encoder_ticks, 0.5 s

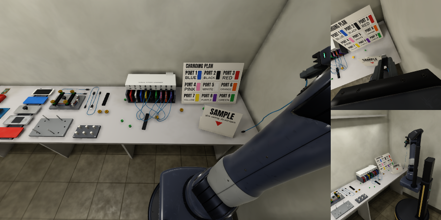R joints 55 20 61 18 81 -47, 406 -371 1251, 43 -6 -90, -14 -99 0, 15. Torso joints 523. Base. Head 0 52. Camera 16 152 1541, 61 0 -79, 0 -100 0
2673,2280,2737,2258,2972,1512,15,523,0,0,2048,2048,2640

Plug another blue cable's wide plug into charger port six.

2723,2206,2742,2262,3115,1393,0,523,0,0,2048,2046,2639
